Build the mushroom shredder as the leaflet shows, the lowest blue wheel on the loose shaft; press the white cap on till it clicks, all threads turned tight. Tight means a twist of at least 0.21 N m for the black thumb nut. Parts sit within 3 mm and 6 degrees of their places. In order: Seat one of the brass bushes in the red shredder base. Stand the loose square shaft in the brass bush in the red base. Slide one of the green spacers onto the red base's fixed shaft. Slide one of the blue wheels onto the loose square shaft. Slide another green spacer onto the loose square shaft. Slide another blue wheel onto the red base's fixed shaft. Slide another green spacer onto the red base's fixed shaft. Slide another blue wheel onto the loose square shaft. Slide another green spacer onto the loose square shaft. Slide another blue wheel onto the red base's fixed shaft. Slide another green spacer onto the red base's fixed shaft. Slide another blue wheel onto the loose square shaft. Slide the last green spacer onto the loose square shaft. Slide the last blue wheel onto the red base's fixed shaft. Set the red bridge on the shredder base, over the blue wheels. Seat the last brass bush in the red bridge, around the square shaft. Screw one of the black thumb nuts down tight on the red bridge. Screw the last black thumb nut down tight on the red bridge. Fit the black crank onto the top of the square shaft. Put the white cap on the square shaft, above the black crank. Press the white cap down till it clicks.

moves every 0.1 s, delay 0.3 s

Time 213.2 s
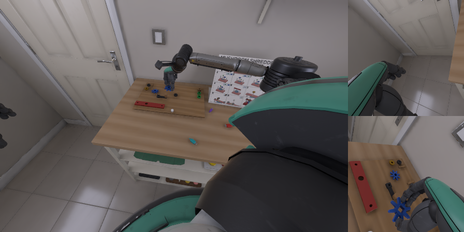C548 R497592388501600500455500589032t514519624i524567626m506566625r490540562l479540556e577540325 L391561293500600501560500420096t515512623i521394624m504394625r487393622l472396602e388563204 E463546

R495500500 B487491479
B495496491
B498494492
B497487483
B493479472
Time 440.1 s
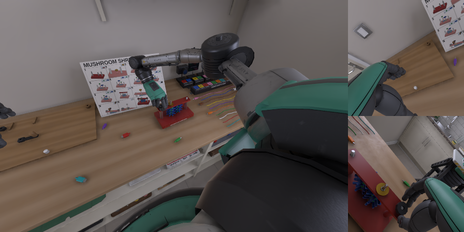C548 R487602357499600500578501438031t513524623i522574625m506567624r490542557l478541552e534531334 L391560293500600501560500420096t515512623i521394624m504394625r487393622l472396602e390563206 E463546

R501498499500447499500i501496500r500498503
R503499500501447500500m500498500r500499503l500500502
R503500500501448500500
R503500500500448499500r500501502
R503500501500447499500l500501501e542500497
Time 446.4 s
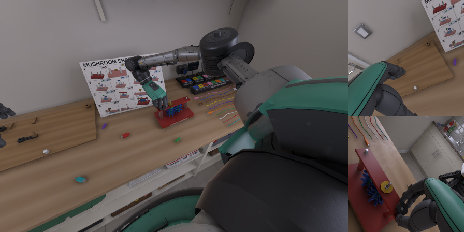C548 R486602356500600500584500446021t515527625i524564626m506562625r490540565l479539559e532528333 L391560293500600501560501420096t515512623i521394624m504394625r487393622l472396602e389563206 E463546

R501499499t505531487i497480493m500488496r500500497l500500498
Rt504526490i498483494m501492497r500500497l500500498
R501499499500501500500t505532487i497480493m501490496r500500497l500500498
R501499499500506500500t505535484i496479492m500488494l500501498
R501499499500510500500r500501498l500501498
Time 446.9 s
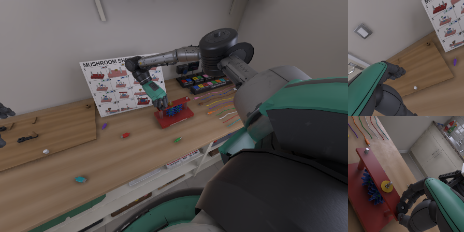C548 R486602357500600500584500446017t514530624i524564625m505560624r490540561l479539555e532529333 L391560293500600501560501420096t515512623i521394624m504394625r487393622l472396602e390563206 E463546

R501499499500512500500t506535484i496479492
R501499499500513500500r499501498l500501499
R500499499500513500500
R500499499500513500500t510536484r499501499l500501499
R500499499500513500500
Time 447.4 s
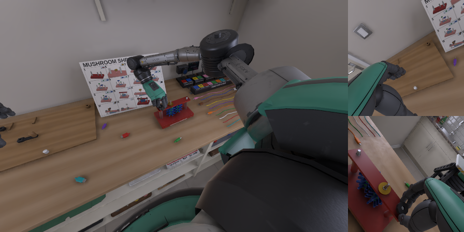C548 R486602356500600500575500434017t512530624i524564625m506561624r490541557l479540552e533529333 L391560293500600501560500420096t515512623i521394624m504394625r487393622l472396602e390563206 E463546

R500499499500513500500
R499499498500510501500t514536484m499486494r500502499
R499499498500507501500
R499499498500505500500t517536483
R499499498500505500500
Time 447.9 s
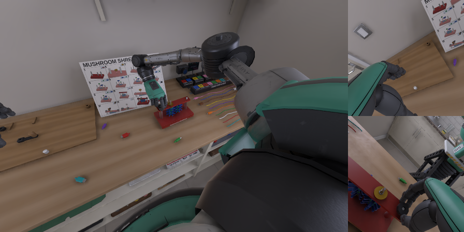C548 R486602357501600500558500419017t508530623i524562625m507562624r490542556l478541551e534531333 L391560293500600501560500420096t515512623i521394624m504394625r487393622l472396602e390563206 E463546

R499499498500505500500
R500499499500505501500t517536483i496480492
R500499499500505501500
R500499499500505500500
R502499501500505499500t515536483i496478491m499493497
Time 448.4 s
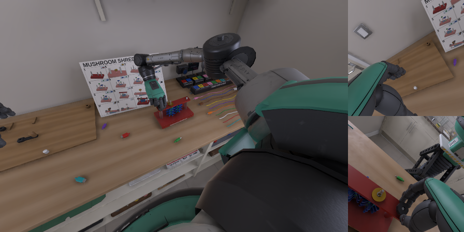C548 R486602357501600500551500414017t509530623i525563625m506561624r490543556l478541551e535531333 L391560293500600501560500420096t515512623i521394624m504394625r487393622l472396602e390563206 E463546

R503499501500505500500
R503499501500505500500
R503499501500506500500t516536482i494477490m500495498
R503499501500508500500
R503499501500511500500
